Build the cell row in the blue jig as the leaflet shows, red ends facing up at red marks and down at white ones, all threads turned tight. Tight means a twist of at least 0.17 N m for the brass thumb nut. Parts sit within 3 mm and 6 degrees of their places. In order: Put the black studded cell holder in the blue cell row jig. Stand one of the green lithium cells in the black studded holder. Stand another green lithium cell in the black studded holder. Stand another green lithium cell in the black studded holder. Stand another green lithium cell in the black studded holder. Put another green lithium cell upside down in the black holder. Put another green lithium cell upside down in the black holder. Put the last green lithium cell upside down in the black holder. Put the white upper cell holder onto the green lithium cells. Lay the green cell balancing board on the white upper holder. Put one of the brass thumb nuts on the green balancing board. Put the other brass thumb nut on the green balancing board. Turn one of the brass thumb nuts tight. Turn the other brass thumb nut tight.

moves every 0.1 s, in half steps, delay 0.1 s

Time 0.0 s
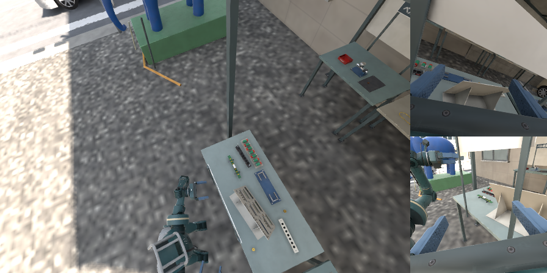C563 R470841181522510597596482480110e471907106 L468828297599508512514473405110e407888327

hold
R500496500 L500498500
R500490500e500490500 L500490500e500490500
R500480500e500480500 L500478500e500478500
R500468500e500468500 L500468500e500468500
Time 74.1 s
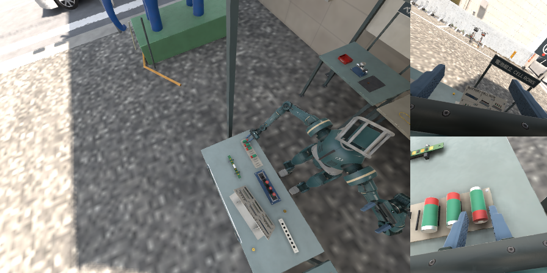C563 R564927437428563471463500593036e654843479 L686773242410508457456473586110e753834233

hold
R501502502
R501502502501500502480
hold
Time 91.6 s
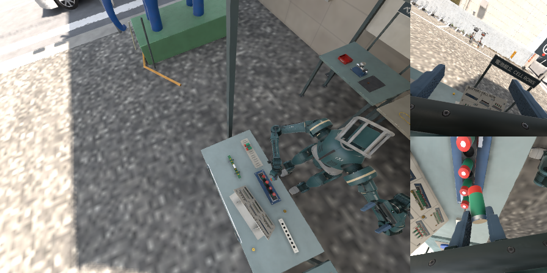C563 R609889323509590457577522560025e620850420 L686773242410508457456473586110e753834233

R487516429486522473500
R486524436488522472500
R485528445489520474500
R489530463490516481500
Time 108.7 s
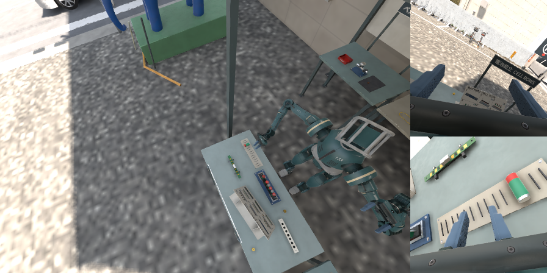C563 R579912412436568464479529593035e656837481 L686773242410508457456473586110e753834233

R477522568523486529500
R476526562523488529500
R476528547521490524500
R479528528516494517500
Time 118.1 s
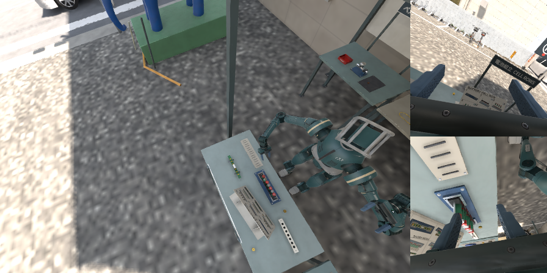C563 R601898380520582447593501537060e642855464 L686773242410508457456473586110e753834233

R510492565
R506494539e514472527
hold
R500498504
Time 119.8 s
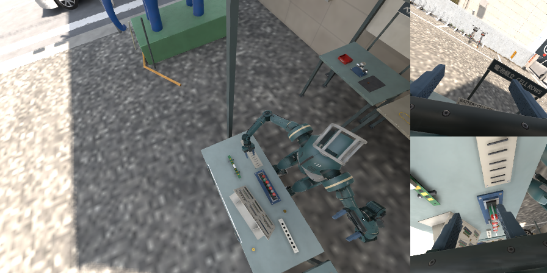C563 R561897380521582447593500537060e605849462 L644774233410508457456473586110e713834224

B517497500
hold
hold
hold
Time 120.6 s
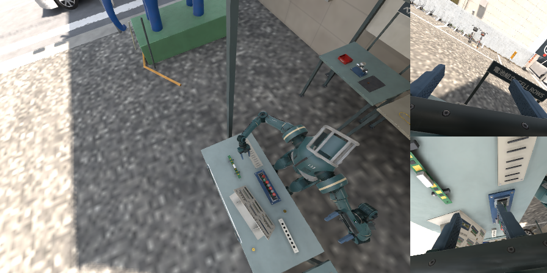C563 R553897379521582447593501537060e597849460 L637774231410508457456473586110e704834222

R500504500 L500504500
R500518500e500516500 L500518500e500516500
R500534500e500534500 L500534500e502534499
R500546500e500546500 L500546500e498546501
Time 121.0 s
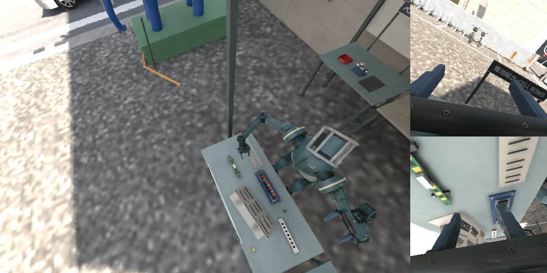C563 R553900379521582447593501537060e597850460 L637776231410508457456473586110e704835222

R500552500e502548499 L500552500e494554501
R500550500e500544500 L500550500e494550501
R499544498e500544500 L500544500e498544501
R499536498e500540500 L500536500e504534500
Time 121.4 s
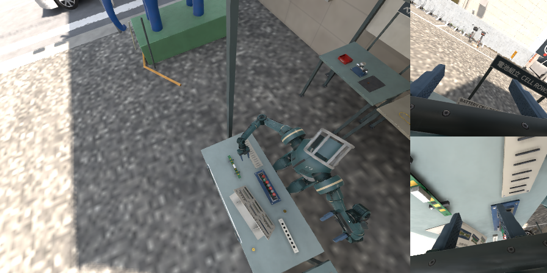C563 R553910379521582447593501537060e597860460 L637787231410507457456473586110e703846222

R500522500e499532503 L500522500e511520500
hold
hold
hold
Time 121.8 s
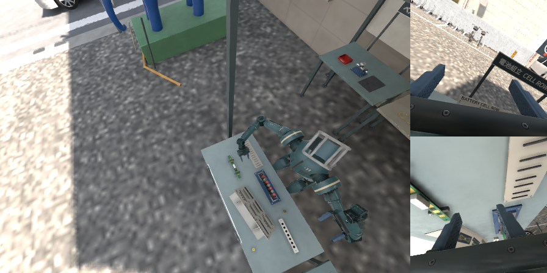C563 R553914379520582447593501537060e597866460 L637790231410508457456473586110e704851222

hold
hold
L499502498
L493508494506502498500
L484518487512504493500
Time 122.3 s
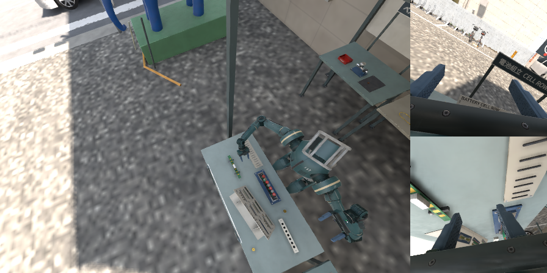C563 R553914379520582447593501537060e597866460 L637791231410508457456473586110e704851222

L472530479521504487500
L462546473530506483500e496502500
L455562465538506477500e493504499
L450576460545506472500e490504498
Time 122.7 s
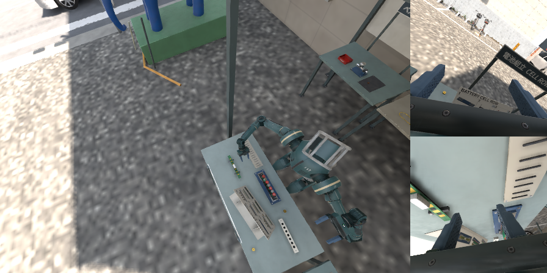C563 R553914379520582447593501537060e597866460 L630799226410524463456462582110e703851222

L447594457554506468500e493504499
L447610457559504466500e491506499
L450624460562500463500e491506499
L458636462565496459500e488506498
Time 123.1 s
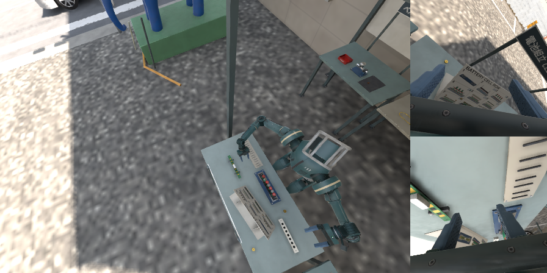C563 R553914379520582447593501537060e597866460 L620816218417552480450446567110e702852221

L468646466566492457500e488506498
L480650469566488455500e491508499
L494650475564484456500e496504500
L507650480561480454500e496504500
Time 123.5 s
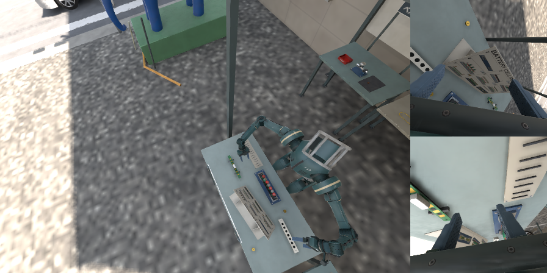C563 R553914379520582447593501537060e597866460 L613847211439579509428440535110e700854221

L519646483557476454500e494510501
L529634486551476457500e491508499
L535624490546474459500e494510501
L539608490538474462500e496506500
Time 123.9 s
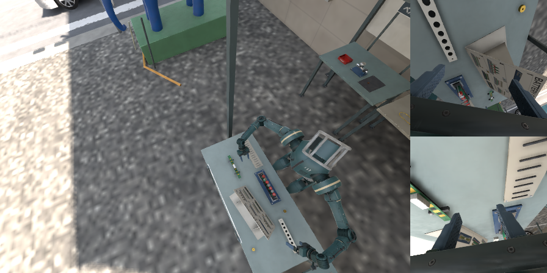C563 R553914379520582447593501537060e597866460 L616878208463585538408461500110e699856221

L543594493533476464500e496506500
L540574492527480471500e499504503
L534560494520482476500e498502501
L529546496514486481500
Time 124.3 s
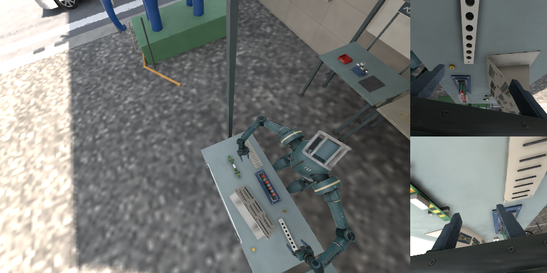C563 R553914379520582447593501537060e597866460 L625900206478580555404491475110e698857221

L521530498508490488500
L510516498504496494500
hold
L500500500
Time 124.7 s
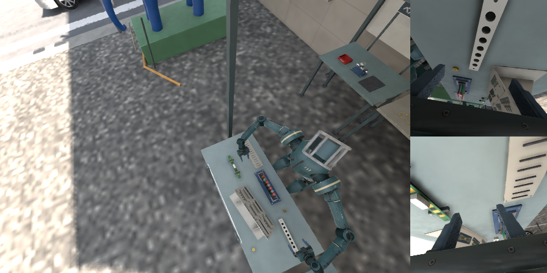C563 R553914379520582447593501537060e597866460 L629905206481579559405500469110e698858222

hold
hold
L497524508500500500460
L494550516500500500460
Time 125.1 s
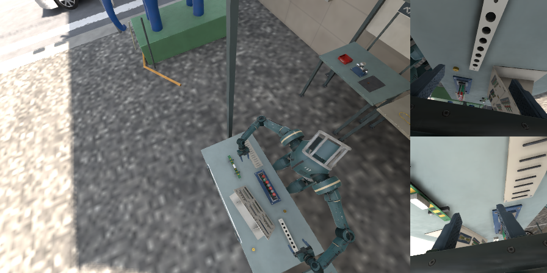C563 R553914379520582447593501537060e597866460 L629906206481579558405500469109e698858222

L492572523502500499460
L492580527499500498464
L491568525
L493546520500500500500
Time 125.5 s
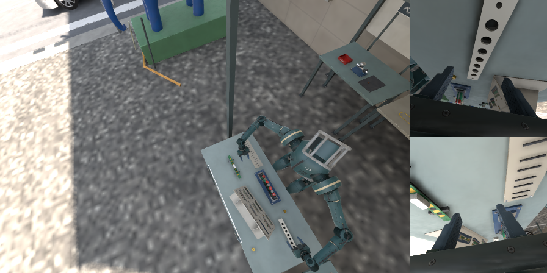C563 R553914379520582447593501537060e597866460 L627919210481579559405501469078e697863223

L496524510
hold
hold
hold
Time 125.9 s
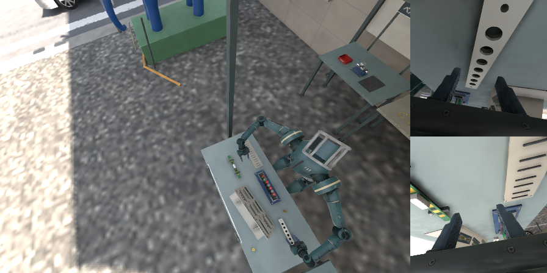C563 R553914379520582447593501537060e597866460 L627925213481579559405501469060e697865223

hold
L498510510
L495522519
L493528525501502502500
L492526523
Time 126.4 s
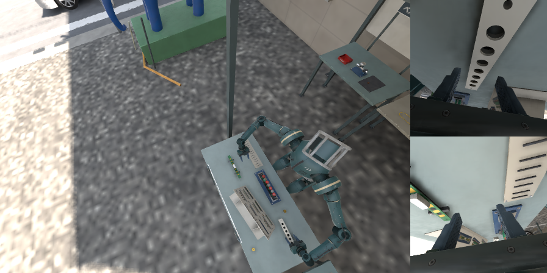C563 R553914379520582447593501537060e597866460 L626927215481579559405501469060e697866224

L494522516e498502501
L498514510
L499508503
hold
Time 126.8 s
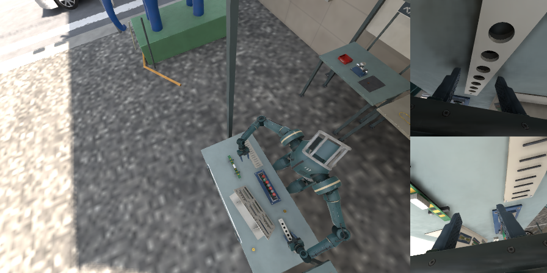C563 R553914379520582447593501537060e597866460 L625932219481578559405500470060e697867224

L500502500
hold
L500500500500500500467
hold
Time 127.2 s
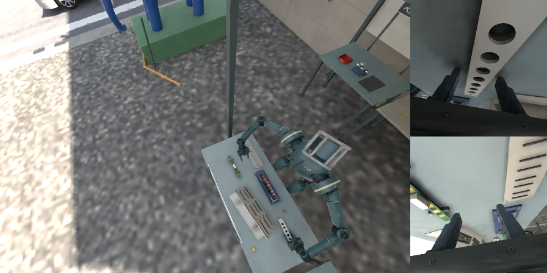C563 R553914379520582447593501537060e597866460 L625932219481578559405500470060e697867224

hold
hold
hold
hold
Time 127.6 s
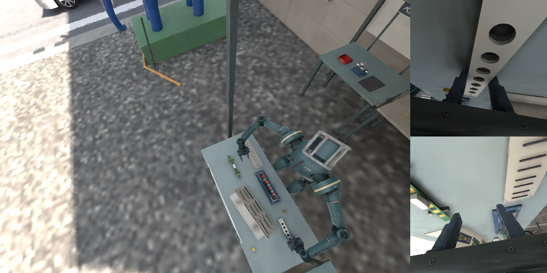C563 R553914379520582447593501537060e597866460 L625932219481578559405500470036e697867224

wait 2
L499474503
L498446510
L489432535
L477434564500498500500
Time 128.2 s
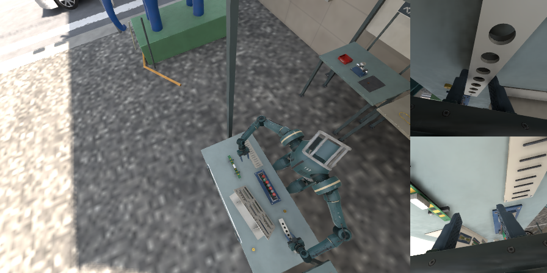C563 R553914379520582447593501537060e597866460 L625927219481579559405500470036e698864223

L469442585
L466452595
L464460600503498501500
L464464600
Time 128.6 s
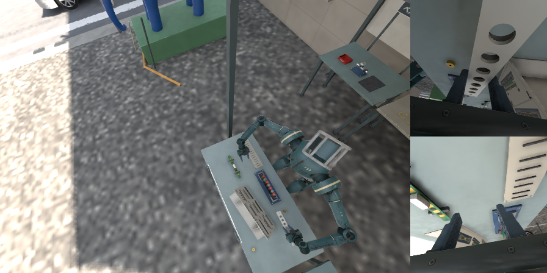C563 R553914379520582447593501537060e597866460 L618913238481579558405500469036e702859222

L464468600
L464470600500498500500
L464474600
L465476602e454532504
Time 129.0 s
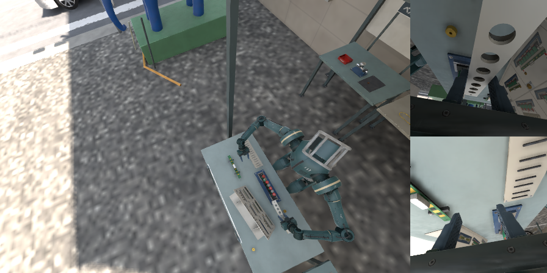C563 R553914379520582447593501537060e597866460 L612907257480579558405500467036e698862223

L464478600502498499500e446534506
L465478602
L465480602
L464482604500498500500
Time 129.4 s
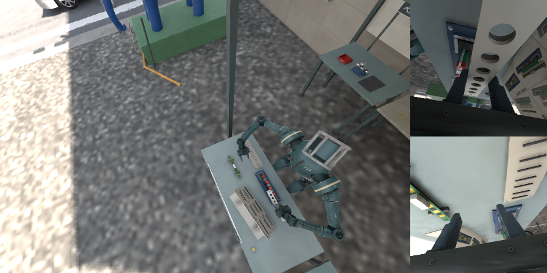C563 R553914379521582447593501537060e597866460 L604902279480579558406500466036e687870224

L466488604
L467492605501498502500
L469500602
L473508594
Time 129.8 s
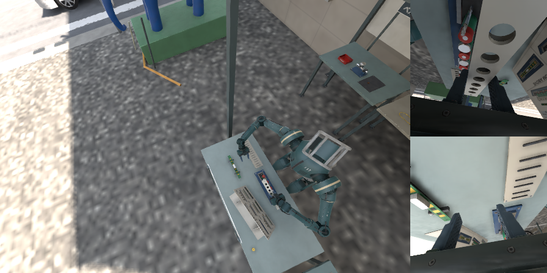C563 R553914379520582447593501537060e597866460 L597900301479579557406500465036e669878230

L484520565500498500500
L495526539
L501520517
hold
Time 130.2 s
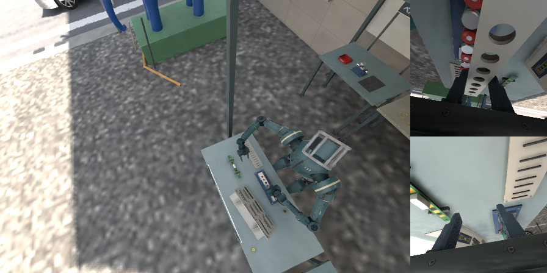C563 R553914379520582447593501537060e597866460 L593903316478579557407499464036e659884237

hold
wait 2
L505500502
L513500505
L521502508
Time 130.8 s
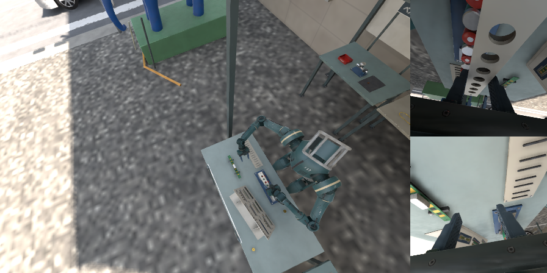C563 R553914379520582447593501537060e597866460 L594904317478579557407499464036e659885237

L524502510
L522504510502502499500
L517504508
L510504504
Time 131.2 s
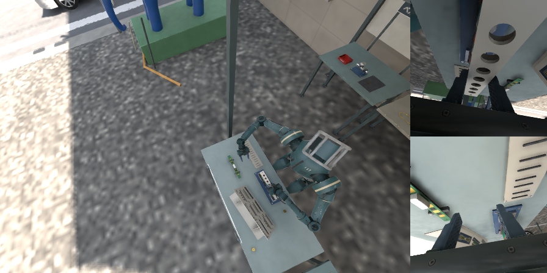C563 R553914379520582447593501537060e597866460 L598904319478579558406500465036e662885237

L504506500
L500506500
L500508500
L500508500
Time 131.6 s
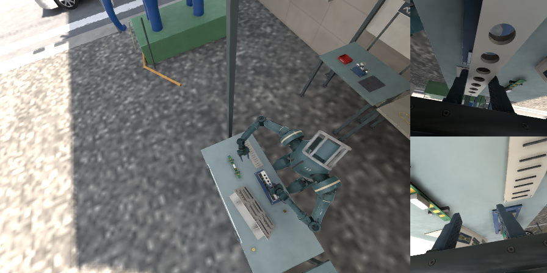C563 R553914379520582447593501537060e597866460 L600906319478579558406500465036e663886237

L500510500
L500514500
L500518500
L500522500
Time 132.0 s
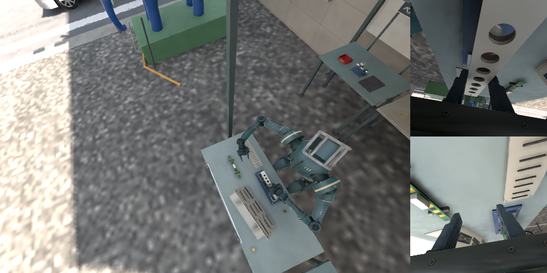C563 R553914379520582447593501537060e597866460 L600908319478579558406500465036e664887237

L500526500
L500528500
L499526498
L500516500
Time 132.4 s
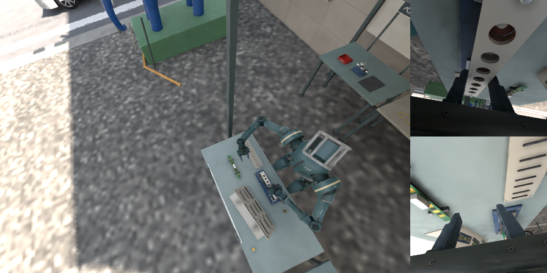C563 R553914379520582447593501537060e597866460 L600913320478578558406500465036e666888238

L500506500
hold
hold
R474502496500500500480
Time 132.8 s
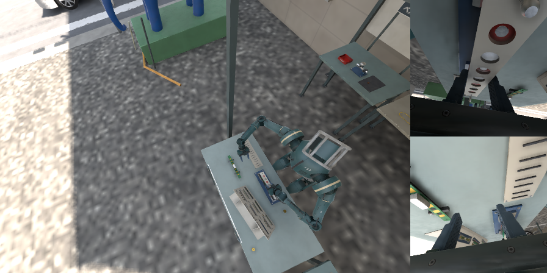C563 R553914379520582447593501537060e597866460 L600915320478579558406500465036e666889238

R446502490497500499500
R421504483495500498500
R406508479
R402514474496500500500
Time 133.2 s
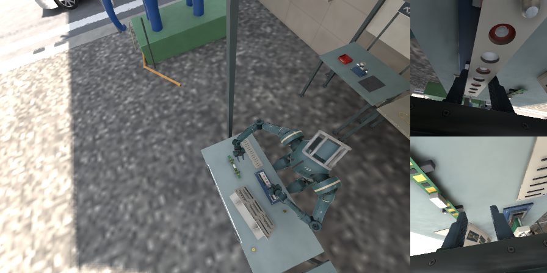C563 R538915376522581445593500537040e589872449 L600915320478579558406500465036e666889238

R411520470496500500500
R443526472497500499500
R472528475
R489520485500502500500
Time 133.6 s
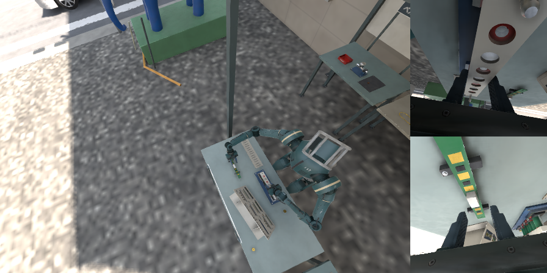C563 R525919371523579443593500538040e581874436 L600915320478579558406500465036e666889238

hold
hold
hold
R502510495
R505520487
